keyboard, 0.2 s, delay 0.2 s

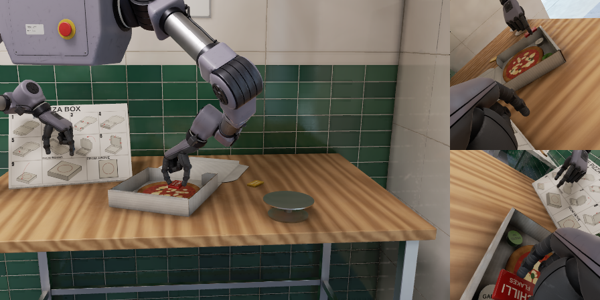R -144 418 1277, 0 100 -1, -90 0 44, 19, tips 14 23 124, 22 68 125, 5 45 63, -12 43 56, -28 39 51. L -562 373 1464, 0 100 0, -100 0 10, 49, tips 14 -3 124, 24 -90 126, 5 -43 74, -11 -40 66, -27 -38 59. Base. Camera 506, 0 24 97, 100 0 0

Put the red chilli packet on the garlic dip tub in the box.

R> f21 x15 L> x1
